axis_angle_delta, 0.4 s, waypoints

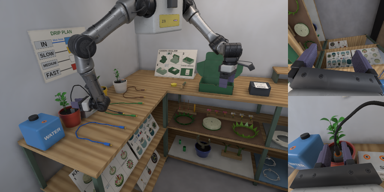R -147 -609 145, -83 -55 -2, -55 83 0, 30. L 478 -10 221, 0 0 -100, 0 -100 0, 94. Camera 755 -914 551, -66 63 -41, 71 70 -6

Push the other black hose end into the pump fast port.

right position: 2.5 2.4 0.5; rotation: 0.51 -0.84 -0.18 26.0
left position: 0.0 0.0 0.0; rotation: -0.43 -0.02 0.90 0.1
